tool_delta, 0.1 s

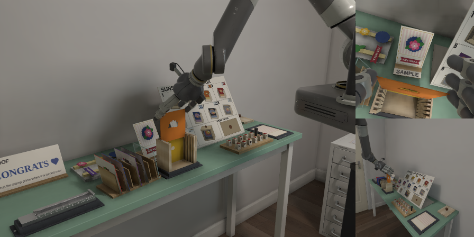R -23 307 1157, -46 69 55, 64 -17 75, 104, tips 0 -69 176, 30 56 178, 0 58 178, -30 65 178. Camera 538, 0 29 96, 100 1 0

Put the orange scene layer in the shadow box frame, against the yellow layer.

R483496516500500500485t500505500i500500500m500499500r500493500
